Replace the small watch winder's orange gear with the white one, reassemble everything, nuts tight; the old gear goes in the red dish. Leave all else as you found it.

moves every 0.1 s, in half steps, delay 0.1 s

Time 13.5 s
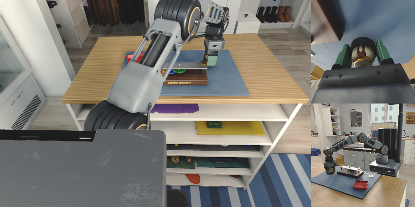C543 R559614445499600500504500600057e514542377

R498514501
hold
R498506501500500500500
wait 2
R500506500500500500512
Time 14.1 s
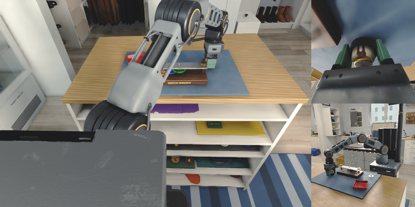C543 R559617445500600501504499600057e514544377

hold
hold
hold
hold
hold
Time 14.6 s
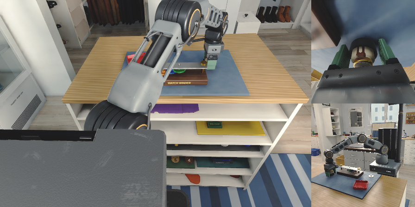C543 R559617445500600501504499600069e514544377

R500500500
R500488500
R500472500
R500456500
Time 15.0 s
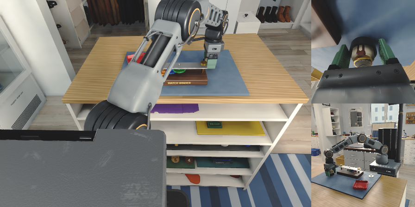C543 R559615445500600501504499600069e514543377

R498448499500504500497
R493442489500524500500
R488444478500548500500
R483458467500576500491
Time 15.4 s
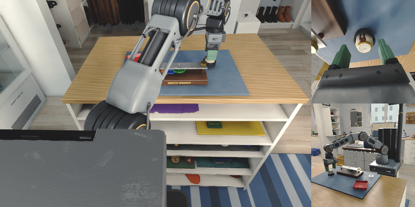C543 R558603444500600501516499599066e513539375

R479474458498596501487
R476484455499606502500
R476488455500608500493
R476488455500608500500
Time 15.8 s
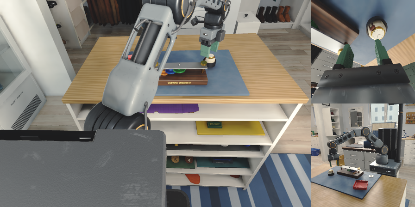C543 R553598435500600501576500565048e508528368

R473488453500608500494
R476490455500606500500
R477494458498600501500
R484504469498574501500
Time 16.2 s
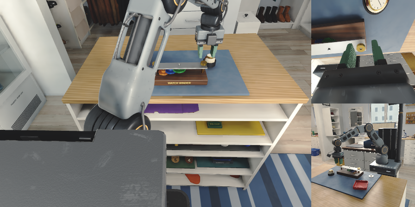C543 R548595425500600501600500492040e503520360

R491514482500544500500
R496512493500520500500
R498506499500506500497
R500502500500500500497
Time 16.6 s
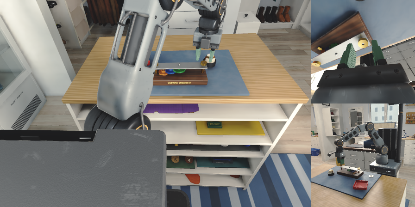C543 R546596421500600501593500463040e502517356

R500502500500500500497
hold
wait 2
R500514500
R500528500
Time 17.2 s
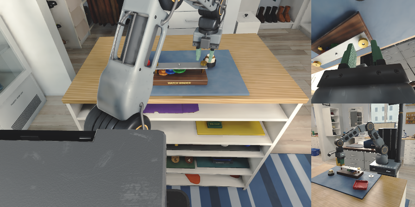C543 R546596421500600501593500463037e501517356

R500534500
R502530499500500500477
R502520499
hold
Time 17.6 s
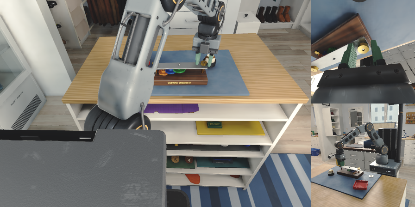C543 R546602422500600501593500463037e503518358

hold
hold
hold
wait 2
R500502500500474500500
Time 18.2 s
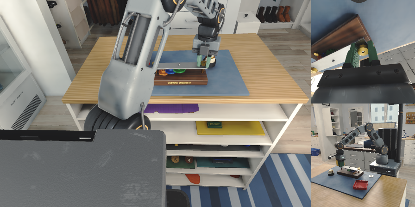C543 R546603422500600501593500463023e503519358

R500502500500446500500
R500502500500418500500
R500502500500396500500
R500500500500386500500
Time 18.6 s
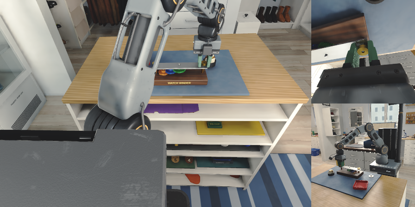C543 R546603422500600501600500497023e503519358

R500500500500384500500
R500502500500382500500
R500502500500382500500
R500502500500382500500
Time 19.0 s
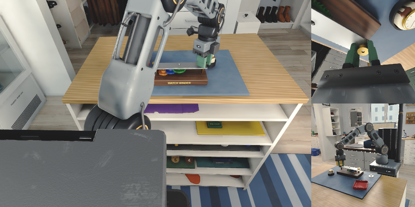C543 R546603422500600501568499573023e503519358

R500502500500382500500
R500500500500382500500
R500500500500384500500
R500502500500384500500
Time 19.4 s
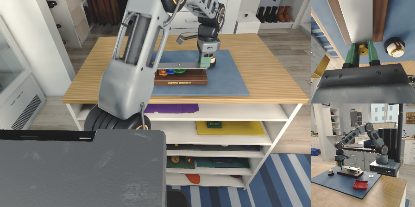C543 R546603422500600501488499599023e503519358

R499502498500382500500
R499502498500382500500
R499502498500382500500
R499502498500382500500
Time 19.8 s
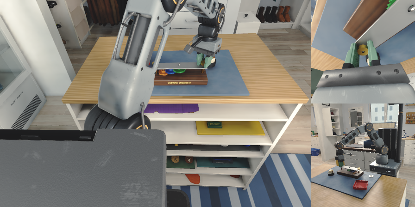C543 R546603422500600501417499556023e503519358

R499500498500382500500
R499500498500384500500
R499500498500384500500
R499500498500384500500
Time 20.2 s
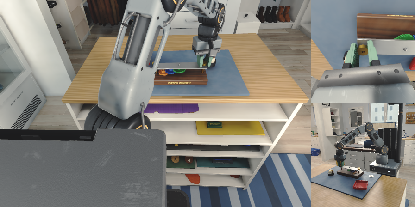C543 R546603422500600501404500473023e503519358

R499502498500382500500
R500502500500382500500
R500500500500382500500
R500500500500382500500
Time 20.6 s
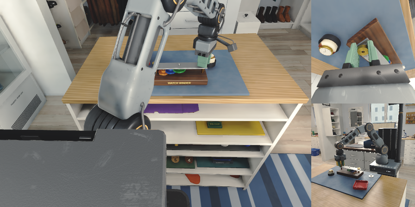C543 R546603422500600501458500409023e503519358

R500500500500382500500
R500502500500384500500
R500502500500392500511
R500502500500430500500
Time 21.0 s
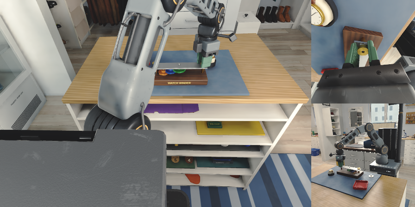C543 R546603422500600500541500409023e503519358

hold
R500502500500496500500
hold
hold
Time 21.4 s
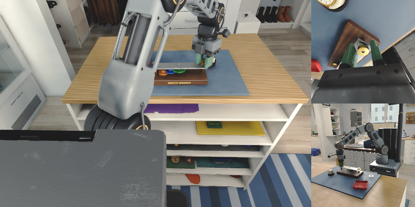C543 R546603422500600500567500426034e503519358

R500502500500550500500
R500502500500600500500
R500502500500620500500
R500502500500622500500
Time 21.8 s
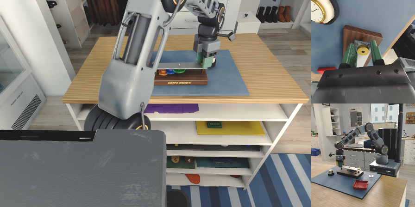C543 R546603422500600500516500401034e503519358

R500502500500622500500
R500502500500622500500
R500502500500622500500
R500502500500622500500
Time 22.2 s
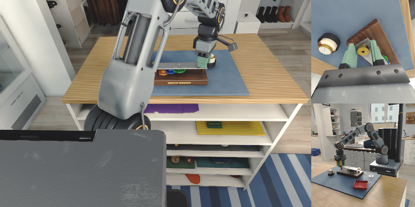C543 R546603422500600501442500419034e503519358

R500502500500622500500
R500502500500622500500
R500502500498622501500
R500502500498622501500
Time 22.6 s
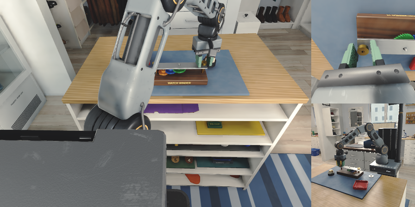C543 R546603422500600501400500506034e503519358

R500504500500622500500
R500502500500622500500
R500502500500622500500
R500502500500622500500
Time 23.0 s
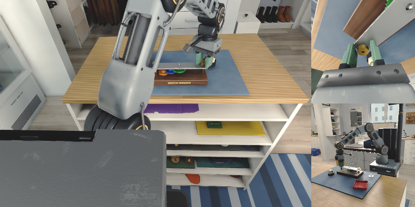C543 R546603422500600501434499575034e503519358

R500502500500622500500
R500502500500622500500
R500502500500622500500
R500502500500622500500
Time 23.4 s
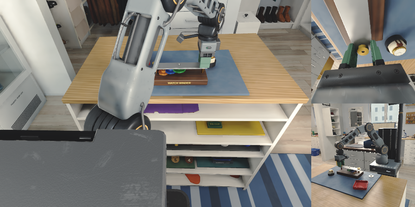C543 R546603422500600501517499598034e503519358

R500502500500622500500
R500502500500614500480
R500502500500572500500
R500502500500526500500
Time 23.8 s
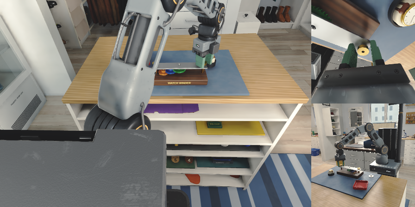C543 R546603422500600501585500553034e503519358

hold
hold
hold
hold
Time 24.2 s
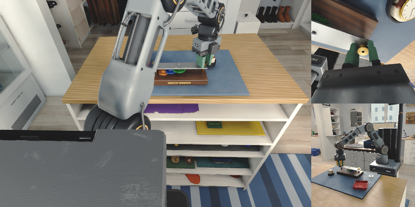C543 R546603422500600501587500549024e503519358

hold
R500502500500492500500
R500502500500450500500
R500502500500406500500
R500502500500384500500
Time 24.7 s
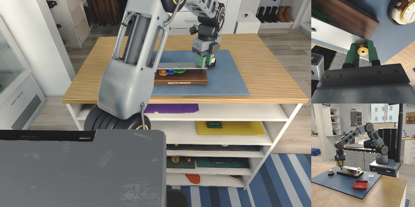C543 R546603422500600501572500569023e503519358

R500502500500378500500
R500502500500378500500
R500502500500378500500
R500502500500378500500
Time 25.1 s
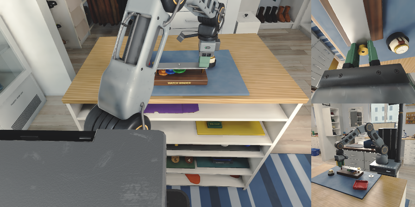C543 R546602422500600501503499600023e503519358

R500502500500378500500
R500502500500378500500
R500502500500378500500
R500502500500378500500
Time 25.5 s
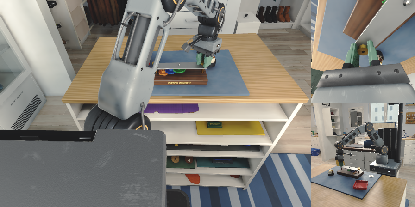C543 R546602422500600501424500565023e503519358

R500502500500378500500
R500502500500378500500
R500502500500378500500
R500502500501378502500
